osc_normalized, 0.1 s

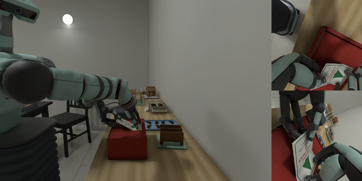R 581 -28 99, 38 -1 -93, 10 99 3, 36, tips 12 15 105, 17 63 105, 4 64 105. L 502 -24 118, 90 -33 -27, 29 1 96, 1, tips 15 -32 105, 22 -45 106, 5 -46 105. Base. Camera 567 -705 347, 2 99 -15, 100 -2 -1

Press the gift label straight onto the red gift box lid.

[0.000, 0.000, 0.000, 0.000, 0.000, 0.000, 0.11, 0.000, 0.000, 0.000, 0.000, 0.000, 0.000, 0.000, 0.000, 0.000, -0.002, 0.000, 0.003, 0.000, 0.000, 0.000, 0.60, -0.005, 0.019, 0.000, -0.007, -0.032, 0.000, 0.000, -0.018, 0.000, 0.000, 0.000, 0.000]
